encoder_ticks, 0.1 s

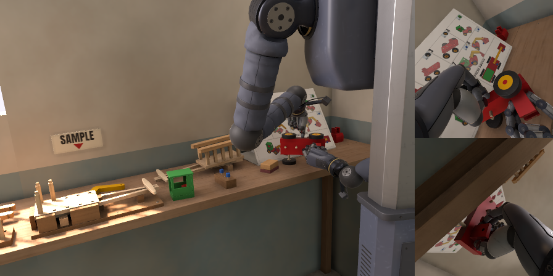R joints 4 14 -64 71 -118 -59 35, 451 -41 72, 89 -35 28, 38 93 -3, 24, tips 16 26 124, 24 65 125, 6 65 126, -10 43 56, -22 42 51. L joints 15 13 -44 105 1 -63 26, 500 -2 118, 16 -7 -98, -91 38 -18, 0, tips 21 -44 80, 17 -48 125, 6 -43 75, -10 -40 66, -22 -39 60. Torso joints 830. Base. Camera -732 455 443, 97 -6 -24, -8 -99 -7
2090,2207,1315,2851,707,1377,2447,24,16,26,124,24,65,125,6,65,126,-10,43,56,-22,42,51,2223,2193,1553,3241,2056,1328,2348,0,21,-44,80,17,-48,125,6,-43,75,-10,-40,66,-22,-39,60,830,0,0,2048

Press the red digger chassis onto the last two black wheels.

2092,2206,1315,2848,707,1377,2448,8,18,59,111,21,48,119,5,48,118,-10,43,56,-21,42,51,2217,2193,1551,3226,2053,1342,2349,0,21,-44,80,17,-46,124,6,-43,75,-10,-40,66,-22,-39,61,830,0,0,2048
